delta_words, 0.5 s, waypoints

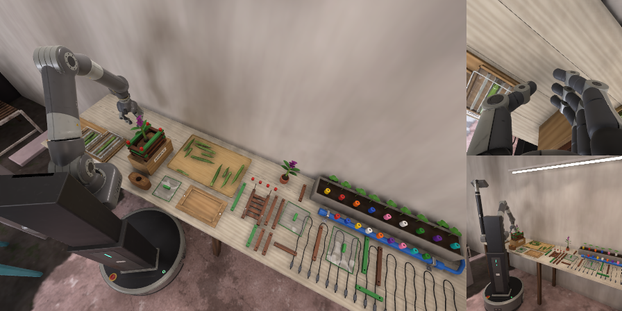R -581 1022 979, 0 100 0, 99 0 15, 29, tips 0 -27 176, 30 25 178, 0 25 178, -30 25 178. Base. Camera 1139, 5 81 58, 100 -6 0

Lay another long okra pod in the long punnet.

R right 198 up 7 away 2 ccw 26 open 1t500500500i500500500m500500500r500500500 B500500500
